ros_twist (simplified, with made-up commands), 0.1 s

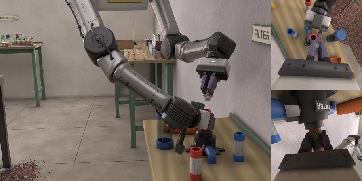R 560 -144 96, -4 92 -39, -100 -5 0, 30. L 542 -107 195, 12 -67 -73, -99 -17 0, 12. Camera 1117 -1081 445, -66 72 -22, 74 67 -2

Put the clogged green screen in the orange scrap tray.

right_twist: {linear: {x: 0.001, y: 0.000, z: 0.050}, angular: {x: 0.00, y: 0.00, z: 0.00}}
right_gripper: {position: 0.017}
left_twist: {linear: {x: -0.090, y: 0.202, z: -0.065}, angular: {x: 0.10, y: 0.04, z: 0.61}}
left_gripper: {position: 0.000}
